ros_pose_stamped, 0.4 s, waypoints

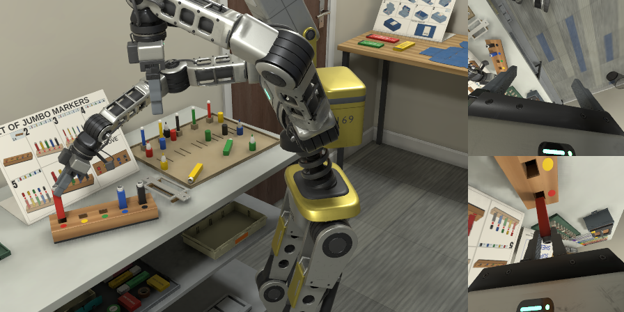R 694 -54 147, 63 15 -76, -22 97 0, 20. L 390 259 517, 0 0 -100, 0 100 0, 110. Base. Camera 364 1323 935, -10 -88 -47, -99 14 -4
right_pose: {position: {x: 0.6938, y: -0.0543, z: 0.1471}, orientation: {x: -0.106, y: 0.933, z: 0.040, w: 0.341}}
right_gripper: {position: 0.0203}
left_pose: {position: {x: 0.3897, y: 0.2590, z: 0.5166}, orientation: {x: 0.000, y: 1.000, z: 0.000, w: 0.000}}
left_gripper: {position: 0.1100}
base: {forward: 0.0000, left: 0.0000, turn_left: 0.000}

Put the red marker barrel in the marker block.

right_pose: {position: {x: 0.6945, y: -0.0542, z: 0.1405}, orientation: {x: -0.104, y: 0.933, z: 0.042, w: 0.341}}
right_gripper: {position: 0.0002}
left_pose: {position: {x: 0.3894, y: 0.2587, z: 0.5159}, orientation: {x: 0.000, y: 1.000, z: 0.000, w: 0.000}}
base: {forward: -0.0010, left: -0.0001, turn_left: -0.001}
